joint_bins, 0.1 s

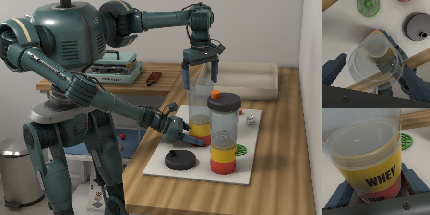R joints 72 -9 -123 76 -13 -45 -65, 477 219 30, 67 64 -38, 69 -72 0, 77. L joints 95 46 -85 96 -86 99 -139, 480 219 238, 0 1 -100, -19 -98 -1, 105. Torso joints 466. Base. Camera 1564 -962 799, -68 63 -38, 68 73 -3

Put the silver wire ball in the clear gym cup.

128 128 128 128 128 128 128 169 134 128 130 119 131 134 154 244 128 128 128 128
